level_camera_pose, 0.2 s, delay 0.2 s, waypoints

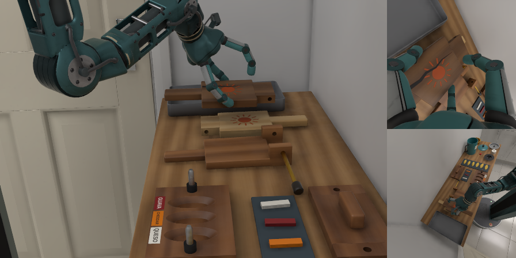R 83 333 1019, 65 76 8, 38 -23 -89, 99, tips 0 -71 152, 30 17 151, -59 34 152. Base. Camera 453, -2 40 91, 100 5 0
R521583505565576508538477411099t500500500i500500500m500500500 B500500500

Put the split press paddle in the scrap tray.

R524584529564576509539478411085t500521501i500499500m528484499
